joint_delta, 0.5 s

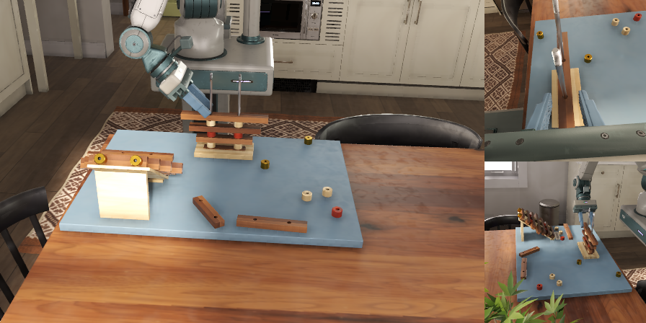R joints -14 38 -35 132 74 69 9, 423 52 898, 1 71 -70, 100 -2 0, 38. Torso joints 536. Camera 1604 165 1402, -88 -2 -48, -3 100 3

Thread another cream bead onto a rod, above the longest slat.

R487492481371400573595500
